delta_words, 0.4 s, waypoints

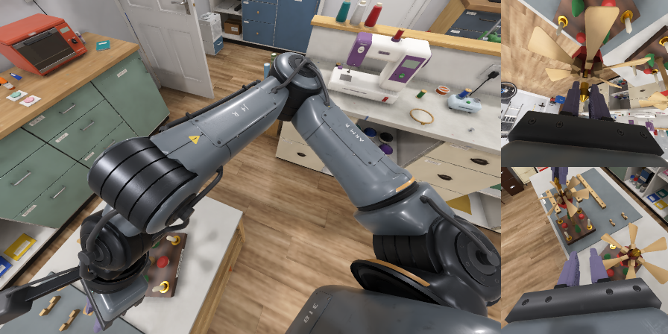R -249 364 -65, -48 72 -50, -72 -1 69, 23. L -426 421 -333, 60 80 7, -13 0 99, 21. Base. Camera 718, 0 86 51, 100 0 0

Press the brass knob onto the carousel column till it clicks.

R right 0 tipnear 1 L down 4 tipaway 0 close 21 B500500500
